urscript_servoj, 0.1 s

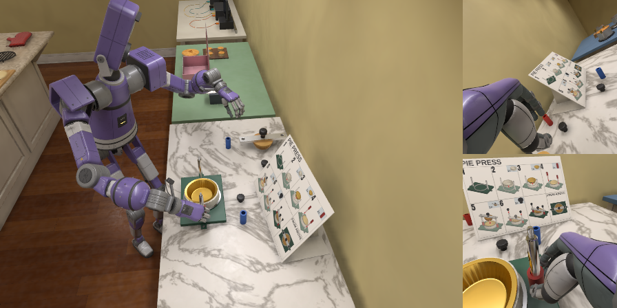R joints 73 25 -44 61 78 -54 7, 636 -83 913, -17 56 -81, 96 26 -2, 21, tips 14 28 124, 21 65 126, 4 63 125, -13 59 121. L joints 13 47 31 130 56 -67 6, 452 357 1068, 41 -5 -91, -90 13 -42, 32, tips 15 -23 124, 21 -70 126, 4 -70 125, -13 -70 122. Torso joints 468. Base. Camera 1238 -618 1920, -48 58 -66, 77 63 -1
servoj([1.2688, 0.4407, -0.7664, 1.0567, 1.3686, -0.9417, 0.1271]) # right
rq_move(199) # right
set_thumb([0.014, 0.028, 0.124]) # right
set_index([0.021, 0.065, 0.126]) # right
set_middle([0.004, 0.063, 0.125]) # right
set_ring([-0.013, 0.059, 0.121]) # right
servoj([0.2248, 0.8224, 0.5403, 2.2673, 0.9813, -1.1703, 0.0962]) # left
rq_move(170) # left
set_thumb([0.015, -0.023, 0.124]) # left
set_index([0.021, -0.070, 0.126]) # left
set_middle([0.004, -0.070, 0.125]) # left
set_ring([-0.013, -0.070, 0.122]) # left
set_torso([0.468])
set_base([0.000, 0.000, 0.0000])

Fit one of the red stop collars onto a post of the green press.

servoj([1.2701, 0.4385, -0.7680, 1.0583, 1.3673, -0.9420, 0.1308]) # right
rq_move(193) # right
set_thumb([0.014, 0.027, 0.124]) # right
set_index([0.021, 0.067, 0.126]) # right
set_middle([0.004, 0.066, 0.125]) # right
set_ring([-0.013, 0.061, 0.121]) # right
servoj([0.2250, 0.8225, 0.5407, 2.2657, 0.9822, -1.1697, 0.0949]) # left
rq_move(169) # left
set_base([0.000, 0.000, 0.0001])
